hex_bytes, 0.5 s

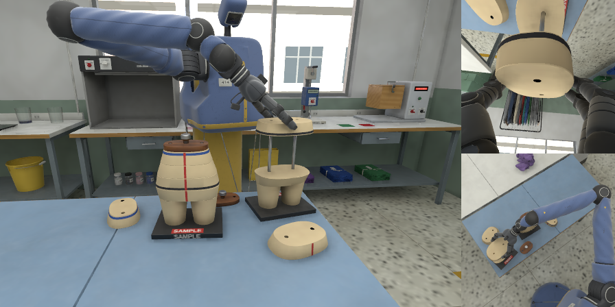R 164 140 823, 71 70 7, -13 3 99, 114, tips 0 -72 177, 15 64 178, -15 66 178. Base. Camera 445, 0 29 96, 100 0 0

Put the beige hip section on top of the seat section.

8678028617E87FE7EF58E800800800800800800800800800800800800
